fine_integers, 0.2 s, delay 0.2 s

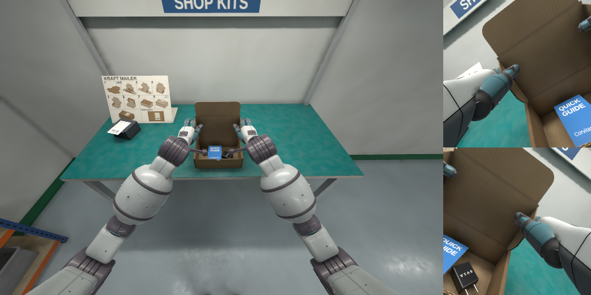R 705 -114 912, 35 0 -94, 94 -3 34, 35, tips 71 128 92, 35 178 118, 6 190 126. L 698 148 914, 35 2 -93, -93 -7 -35, 35, tips 73 -128 91, 36 -176 119, 6 -189 126. Base. Head 0 48. Camera 187 0 1456, 67 0 -74, 0 -100 0
70476,-11445,91217,20580,20073,3693,3522,7121,12824,9151,3510,17804,11833,602,18968,12575,69791,14840,91439,-20963,19433,-3651,3452,7289,-12803,9131,3640,-17647,11945,613,-18943,12590,0,0,0,-5,8360

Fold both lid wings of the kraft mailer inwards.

70744,-12524,90987,19609,20999,3678,3377,7248,12775,9153,3863,17475,12233,609,18920,12607,70246,16187,91227,-20036,20489,-3665,3456,7181,-12777,9220,3849,-17652,12037,614,-18954,12577,10,0,1,-5,8336
